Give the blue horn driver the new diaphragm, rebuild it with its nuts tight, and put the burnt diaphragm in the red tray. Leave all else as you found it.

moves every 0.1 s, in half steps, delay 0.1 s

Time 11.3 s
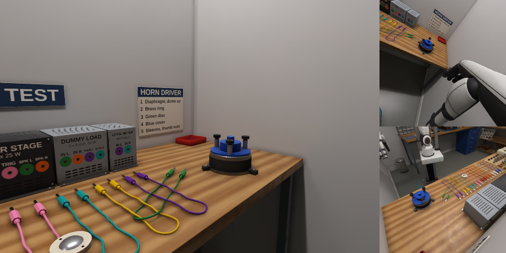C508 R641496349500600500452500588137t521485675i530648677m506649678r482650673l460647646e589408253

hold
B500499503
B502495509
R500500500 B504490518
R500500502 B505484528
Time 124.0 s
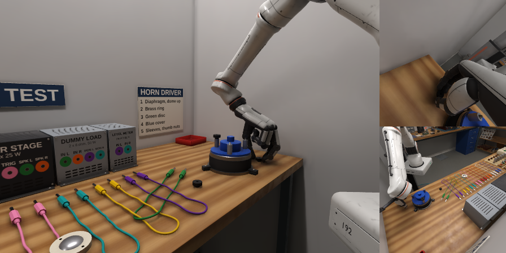C508 R565553441500600499590500455022t521545676i534587678m509588678r486560579l469559572e569434371

R501464499500502500500r499497509l501497508
R499440499501514499500t500499500r499499507l500499506
R496426498500528500500t500499501r500499504l500499503
R487418498500540500500r500500503l501498504
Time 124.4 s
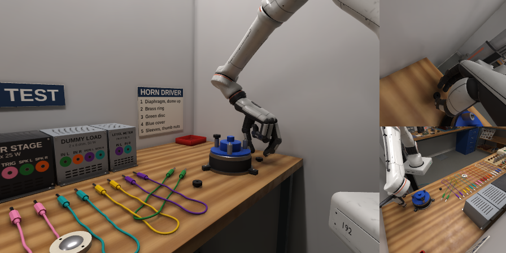C508 R565545441500600500587500452030t521541676i534592678m509593678r486558587l469557578e570432370

R479420498499548499500t501499500l502498504
R465430495499552499500r500500503l501499505
R455438493500554500500r500500503
R447456490499554501500r500500503
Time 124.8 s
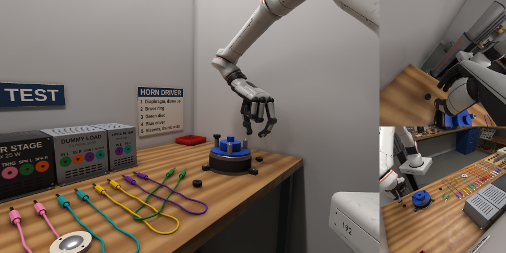C508 R560527441500600500566500425032t521540676i534593678m509594678r486558590l470555582e571433371

R437468488499556501500
R428482485500556500500r500499502
R426492482500554500500
R423500479500552503500
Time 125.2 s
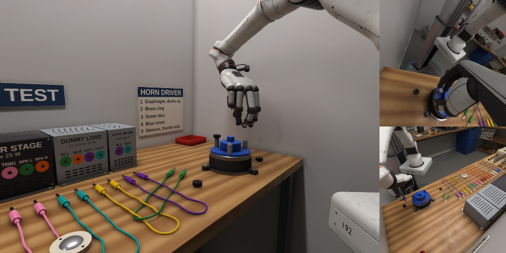C508 R547520439501600500530500405032t522540676i534593678m509594678r486557593l470555584e570438375

R424504478500548503500
R433508476500540503500
R443514477501530504500
R458524482501520504500
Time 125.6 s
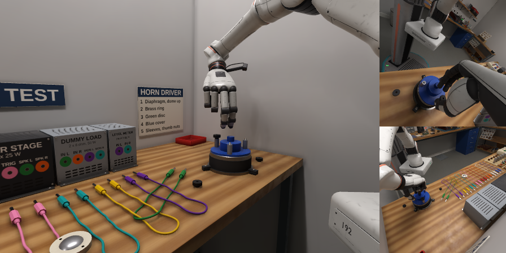C508 R531521435501600500496500400032t522540676i534593678m509594678r486557594l470555584e567439376

R476534489500512503500
R492536494500506503500
R499530496
R500516497
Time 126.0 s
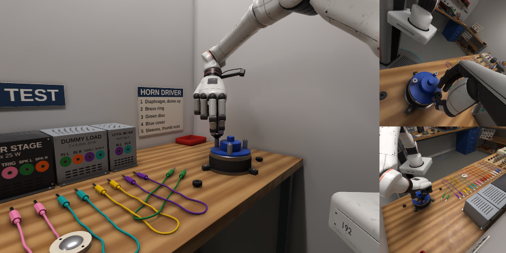C508 R525528433501600500485500401032t522540676i534593678m509594678r486557594l470555584e566440376

R501506499
hold
hold
Rm500498499
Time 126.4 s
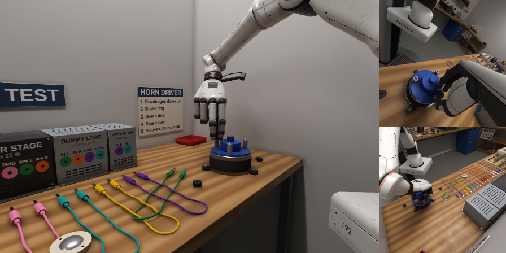C508 R525530433500600500485500401032t522540676i534593678m509594678r486557594l470555584e566440376

Rt500505500i500494500m500494499
Rt500510501i500490501m500495500
Rt500509500i500496500m500496500
Rt500499500i500496500m500496500
R500498497t500497499m500495500
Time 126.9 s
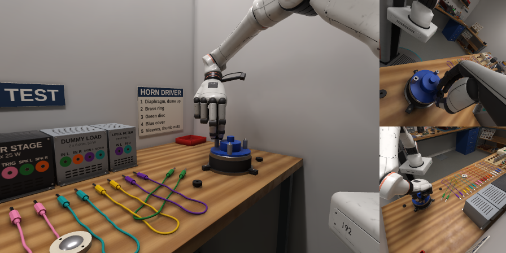C508 R525530433500600500485500401020t521545677i534585679m509588678r486557594l470555584e566440376

Rt500510498i499494499m500498499r500501499
Rt501520495i498491497m500495497r500500496l501501497
Rt502528491i497488495m500491495r500500496l501501496
Rt503525492r500500496
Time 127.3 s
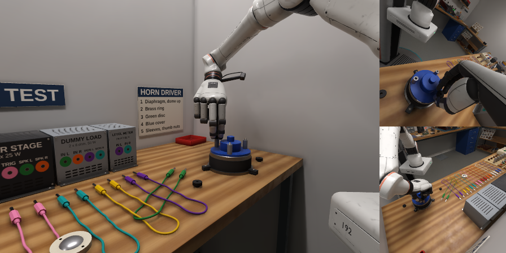C508 R525530433500600500485500401017t521546677i534584678m509586677r486557592l470555583e566440376

Ri498488496r500500496l501501496
Rt503525492i498487496r500500496
R500498497500498500500r500501496l500501497
R500498497500472500500t503524492i497488496r500501496l500501497
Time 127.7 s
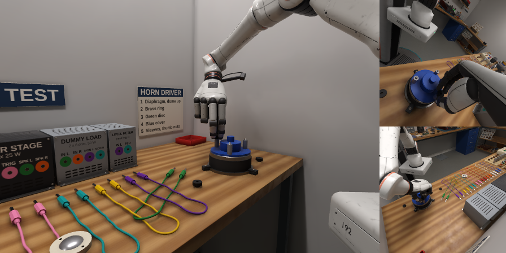C508 R525530433500600500485500401016t521547677i534583678m509585677r486557587l470557578e566440376

R502498496500436500500t503522493m499492497r500501496l500501497
R502498496500412500500i498489496r499501496l500501497
R500498497499404499500t503521493m500493497l500501497
R500498497500396497500r499502498
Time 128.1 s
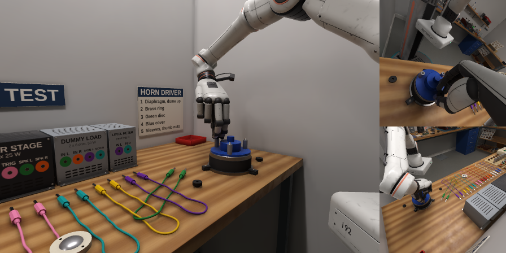C508 R525530433499600500526501403016t521547677i534584678m508585677r486558582l470558574e561443375

R502498496500392497500t502520494i498490497l500501499
R503498497500388497500r500502499
R501496499500384497500m499494498r500502499
R501496499503384497500
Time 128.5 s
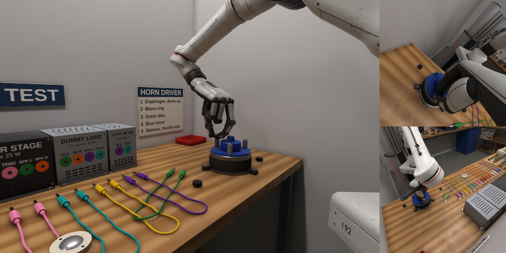C508 R524530433499600499588501452016t522547677i534584678m509585677r486560580l469560572e554438366

R503498500501388499500t501519494
R504496499501390499500t501518495m500495498
R503496500503390500500i498491497
R503498500503394500500t501517495
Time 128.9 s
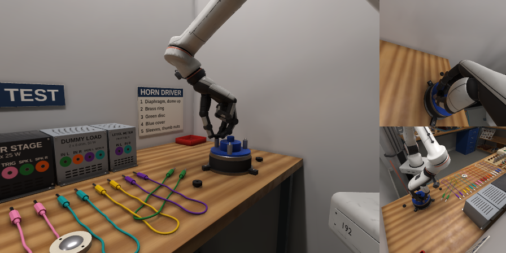C508 R525530432500600498594501535016t521547677i534583678m508585677r486561580l469560572e560423349

R501498499501400501500t502517495i498492497m500496498
R501498499501402501500
R501498499503412503500
R501496499503424503500t502518495
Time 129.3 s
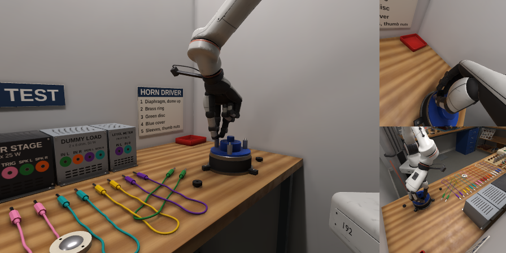C508 R525530432501600499542501591016t521547677i534583678m508585677r486561580l469560572e574413336

R503498500501436501500t502519494i498491497m500495498
R501498499500442503500
R503498500500454503500
R501498501503478503500t502519494i498489497
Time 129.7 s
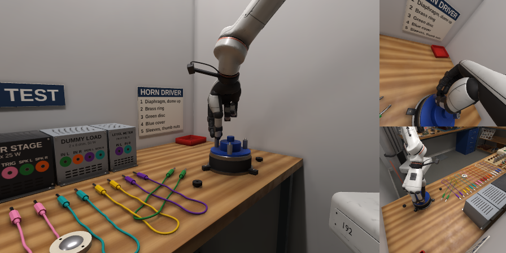C508 R525530432501600499491501600016t521547677i534584678m508585677r486561580l469560572e583410330

Rt502520494m500494498
R501498501500500503500i498489496
Rt501519494m500495498
Rt501518494i498490496
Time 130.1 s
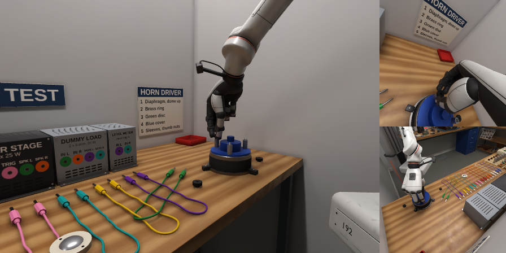C508 R525530432501600500481500598016t522547677i534584678m508585677r486561580l469560572e585409329

hold
Rt500510497i499495498m500498499
R500498500500500500500t500501500i500499500m500499500
R500498500500510500500t500499500i500501500m500501500
R500498500500534500500t500499500i500501500m500502500
R500498500500552500500t500499500i500502500m500502500
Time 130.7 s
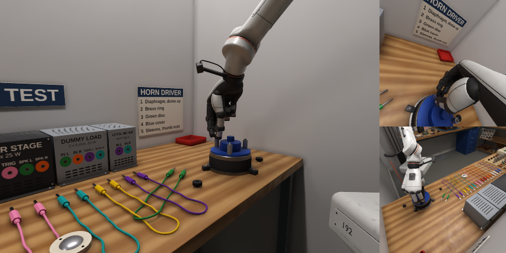C508 R525530432500600500482500598018t522546677i534585678m508585677r486561580l469560572e584410329

R500498500501558499500t500498500i500503500m500503500
R500498500500566497500t500494500i500508500m500506500r500499502l500499502
R500498500500580497500r500499505l501497507
R500500500500594497500t500497500i500504500r500498505l500498505
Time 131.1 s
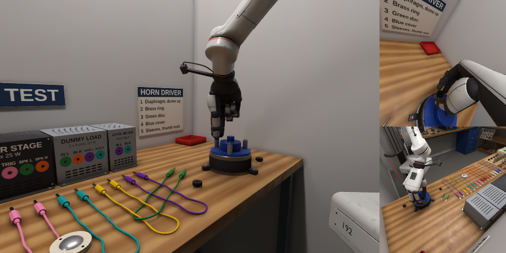C508 R525529432500600500526500597026t521542677i534589678m508590677r486561580l469559573e579411333

R500502500500598497500m501501501r500497509l501498507
R500502500499602499500r500498507l500500504
R500502500499608499500t500501500r500499507l501500502
R500502497499610499500r500500503l501500502
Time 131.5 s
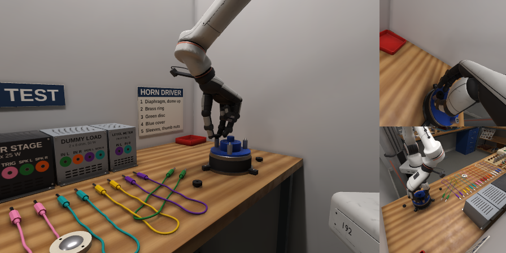C508 R525529433500600501578500562033t521539677i534593678m509593678r486558589l469556580e565419344

R500502497499610499500r500500502
R501500499497616500500l500500502
R501502499499614501500l500499502
R501502499499614501500
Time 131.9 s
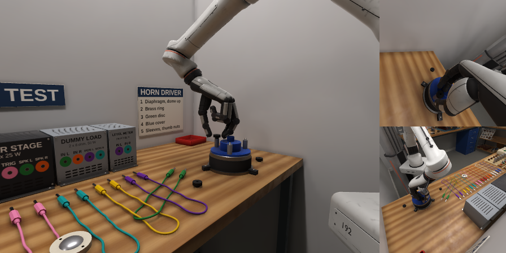C508 R525529433500600501596500473032t521540677i534593678m509593678r486557594l469556583e554434361

R503502497499612501500l501499501
R504500499497608503500
R503498497498602504500
R503498497500598503500
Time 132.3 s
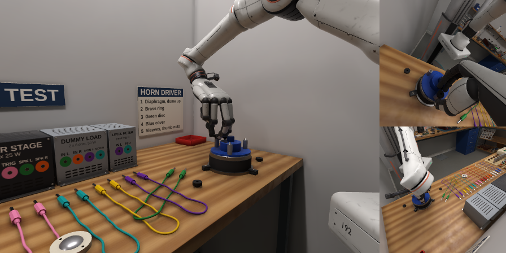C508 R525530433501600500544500410032t521540677i534593678m509593678r486557594l470555585e557444374

R501496499500588503500
R501496499500554503500
R501496499501520504500
hold
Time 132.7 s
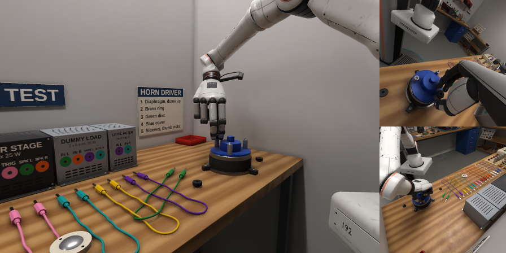C508 R525530433502600500486500401032t521540677i534593678m509593678r486557594l470555585e566441376

R501496499500500503500
hold
hold
Rt500504500i500497500m500496500
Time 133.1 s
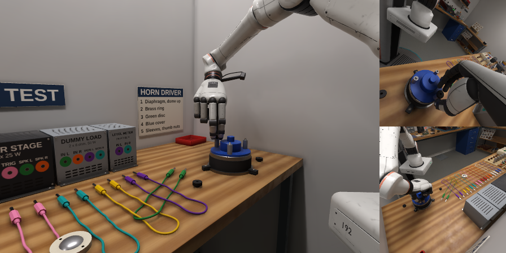C508 R525530433500600500485500401032t521540677i534593678m509593678r486557594l470555585e566440376

Rt500506500i500494500m500494500
Rt500506500m500494500
Rt500506500i500494500m500494500
Rt500502499i499499499m500499499
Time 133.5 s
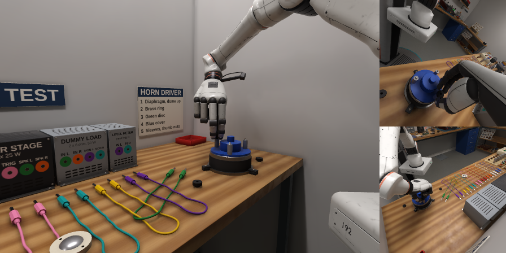C508 R525530433500600500485500401021t521545677i534588678m509587678r486557594l470555585e566440376

Rt501507498i499498499m500497498r500500498l500500498
Rt501512496i499496498m499495497r500500496l501500496
Rt501515495i499494498m499493497r500500496l501501496
Rt501514496r500500496l501501496
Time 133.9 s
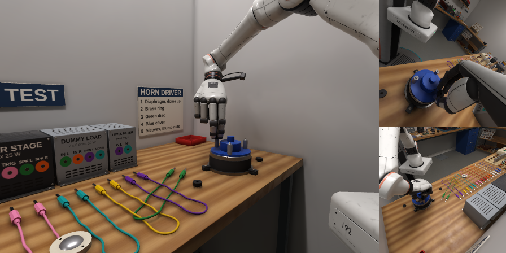C508 R525530433500600500485500401017t521547676i533586677m509586677r486557591l470555582e566440376

Rt501514496i499494499r500500496l501501496
R500498497500498500500r500500496
Rr500501496l500501497
R500498497500494500500r500501496l500501497
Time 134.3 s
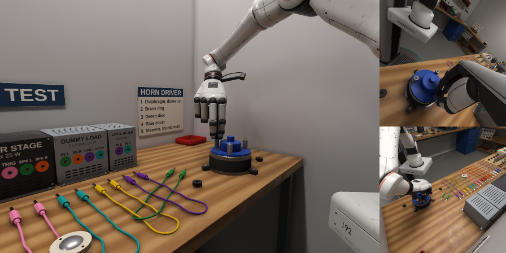C508 R525530433500600500486500401017t521547676i533585678m508585677r486557586l470557577e566440376

R502498496500462500500
R502498496500428500500t500512496i499495498m500495498r499501497l500501497
R500498497500410500500t501514496m500494498r499501497
R500498497501398499500m500495498r499502498l500501498
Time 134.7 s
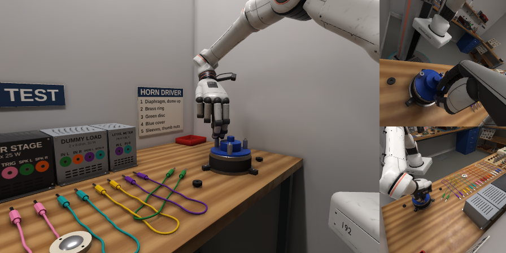C508 R525530433499600500522500402017t521547676i533585677m508585677r486558582l470558574e562442376

R500498497500394497500l500501499
R500498497500390497500t500514496r500502499
R501498499500384497500
R503496497502384496500
